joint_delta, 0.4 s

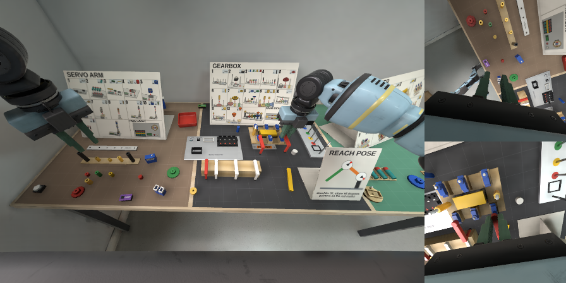R joints 108 44 -81 83 83 -92 -140, 582 -293 896, 1 0 -100, -3 -100 0, 13. L joints 118 66 -73 117 99 -105 -75, 431 327 1026, 0 -1 -100, 80 -60 1, 24. Torso joints 403. Base. Head 0 49. Camera 193 0 1305, 66 0 -76, 0 -100 0

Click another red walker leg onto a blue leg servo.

R487498498497492513500494 L500500500499500500500500 B500500500
